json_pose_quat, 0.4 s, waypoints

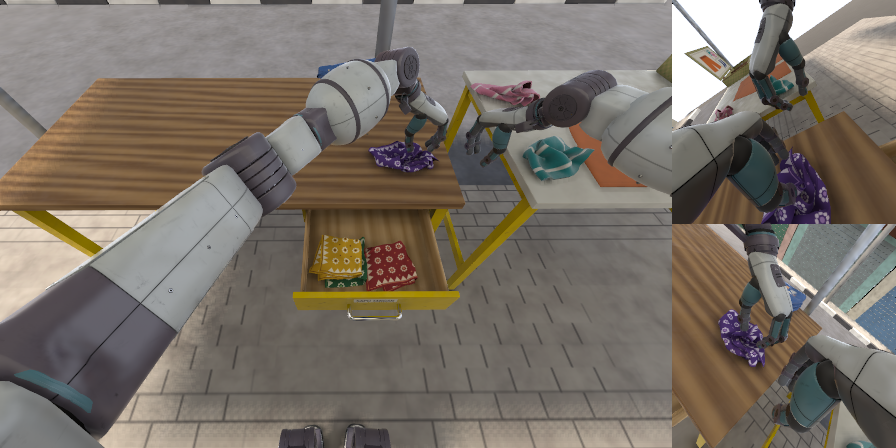R 776 -404 902, -1 -1 -100, 95 32 -1, 32, tips 21 32 153, 30 84 154, 6 84 155. L 845 -258 875, 0 0 -100, -15 99 0, 41, tips 22 -28 153, 30 -89 154, 6 -89 154. Base. Head 0 56. Camera 198 0 1406, 56 0 -83, 0 -100 0
{"right": {"position": [0.776, -0.404, 0.902], "rotation": [0.001, -0.581, -0.814, 0.004], "gripper": 0.032, "thumb": [0.021, 0.032, 0.153], "index": [0.030, 0.084, 0.154], "middle": [0.006, 0.084, 0.155]}, "left": {"position": [0.845, -0.258, 0.875], "rotation": [0.002, -0.074, 0.997, 0.001], "gripper": 0.041, "thumb": [0.022, -0.028, 0.153], "index": [0.030, -0.089, 0.154], "middle": [0.006, -0.089, 0.154]}, "base": [0.000, 0.000, 0.000], "head": [0.001, 0.976]}

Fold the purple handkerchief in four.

{"right": {"thumb": [0.021, 0.033, 0.153], "index": [0.030, 0.082, 0.154], "middle": [0.006, 0.083, 0.155]}, "left": {"position": [0.844, -0.258, 0.860], "rotation": [0.002, -0.073, 0.997, 0.000], "thumb": [0.022, -0.027, 0.153]}, "head": [0.001, 0.964]}
